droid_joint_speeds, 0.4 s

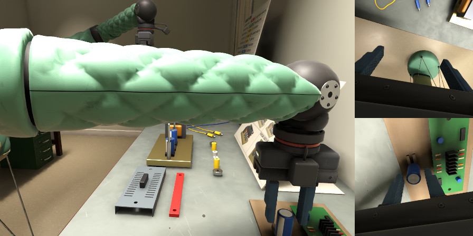R joints 99 35 -103 60 -80 87 -64, 1011 -360 857, 0 0 -100, 100 -5 0, 40. L joints 132 56 -111 110 116 -96 51, 671 309 1092, 0 1 -100, 0 -100 -1, 110. Torso joints 474. Camera 841 -711 1107, -4 97 -24, 100 4 1

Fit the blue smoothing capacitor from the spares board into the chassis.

[0.00, 0.00, 0.00, -0.01, 0.00, 0.00, 0.00, 1.00, 0.00, 0.00, 0.00, 0.00, 0.00, 0.00, 0.00, 0.00, 0.000]
